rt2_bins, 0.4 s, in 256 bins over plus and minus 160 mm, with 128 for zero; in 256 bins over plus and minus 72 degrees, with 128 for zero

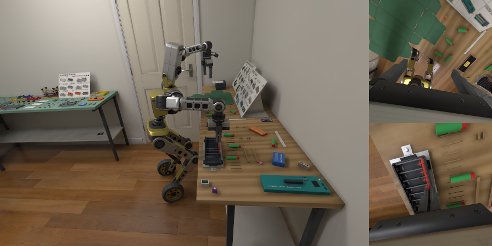R 183 -595 56, -1 0 -100, 94 -35 -1, 3. L 337 -53 288, 0 0 -100, 0 -100 0, 110. Base. Camera -164 -1367 612, 18 87 -46, 96 -25 -9

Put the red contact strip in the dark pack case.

0 129 128 121 128 128 128 255 128 128 128 128 128 128 0 128 128 128
